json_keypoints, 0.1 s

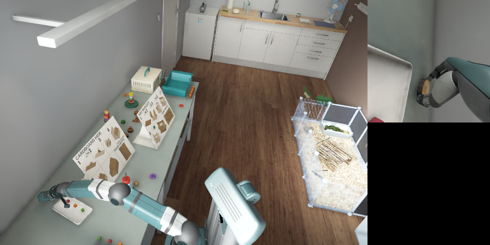R 819 -307 798, 22 -60 -77, 94 33 0, 26, tips 15 17 124, 15 73 125, 7 45 63. Base. Camera 159 619 2074, -5 -80 -60, -100 1 8
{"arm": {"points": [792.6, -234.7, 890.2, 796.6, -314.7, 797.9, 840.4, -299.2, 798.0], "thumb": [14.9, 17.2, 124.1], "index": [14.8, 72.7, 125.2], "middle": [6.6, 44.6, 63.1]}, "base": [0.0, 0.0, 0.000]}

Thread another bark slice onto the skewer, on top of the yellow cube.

{"arm": {"points": [792.8, -234.6, 888.6, 797.0, -314.6, 796.3, 840.2, -299.4, 796.5], "thumb": [14.9, 16.2, 124.0], "index": [14.8, 73.7, 125.2], "middle": [6.6, 44.7, 63.0]}}
